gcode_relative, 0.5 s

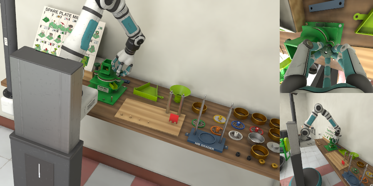R 536 -67 148, 6 32 -95, -79 -56 -24, 31, tips 0 -26 147, 24 6 145, 12 18 146, -9 20 144, -22 -8 146. Base. Camera -1106 -655 1119, 82 22 -53, 34 -93 13

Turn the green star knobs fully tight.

G91 G1 X0.7 Y-4.5 Z19.3 A-0.4 B-0.8 C8.5 S35.7
M100 (thumb) 0.0 -2.5 -0.6
M100 (index) 7.3 -7.3 1.2
M100 (middle) 3.8 6.5 1.5
M100 (ring) -5.0 3.8 1.8
M100 (little) -4.6 -1.1 1.0
